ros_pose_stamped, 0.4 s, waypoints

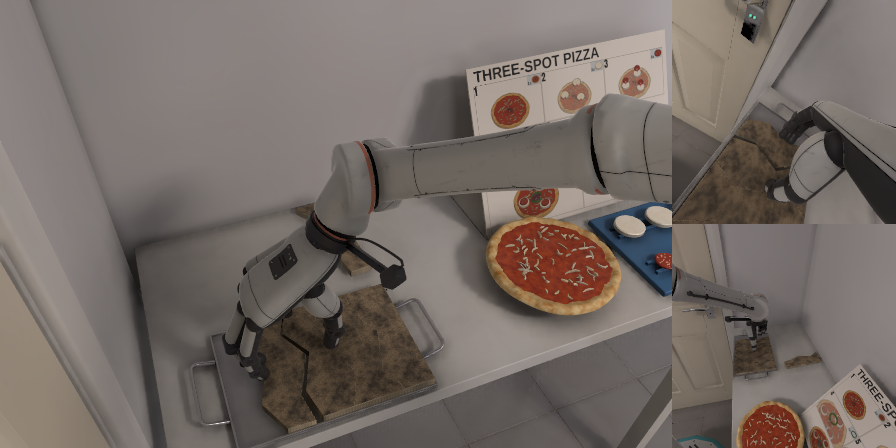R 658 -28 41, -7 -6 -100, 73 68 -9, 83, tips 21 15 177, 34 120 178, 9 119 178, -14 57 94, -31 56 85. Base. Camera 403 384 726, 31 -67 -68, -91 -41 -1
pose: {position: {x: 0.6577, y: -0.0280, z: 0.0412}, orientation: {x: -0.399, y: -0.916, z: 0.041, w: 0.019}}
gripper: {position: 0.0828}
thumb: {thumb_x: 0.0212, thumb_y: 0.0152, thumb_z: 0.1765}
index: {index_x: 0.0335, index_y: 0.1196, index_z: 0.1779}
middle: {middle_x: 0.0093, middle_y: 0.1190, middle_z: 0.1779}
ring: {ring_x: -0.0141, ring_y: 0.0574, ring_z: 0.0936}
little: {little_x: -0.0305, little_y: 0.0556, little_z: 0.0847}
base: {forward: 0.0000, left: 0.0000, turn_left: 0.000}

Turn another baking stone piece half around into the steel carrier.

pose: {position: {x: 0.6557, y: -0.0297, z: 0.0393}, orientation: {x: -0.398, y: -0.916, z: 0.047, w: 0.021}}
gripper: {position: 0.0779}
thumb: {thumb_x: 0.0211, thumb_y: 0.0149, thumb_z: 0.1765}
index: {index_x: 0.0335, index_y: 0.1137, index_z: 0.1778}
middle: {middle_x: 0.0083, middle_y: 0.1160, middle_z: 0.1778}
ring: {ring_x: -0.0141, ring_y: 0.0575, ring_z: 0.0930}
little: {little_x: -0.0303, little_y: 0.0556, little_z: 0.0847}
base: {forward: -0.0001, left: -0.0001, turn_left: 0.000}
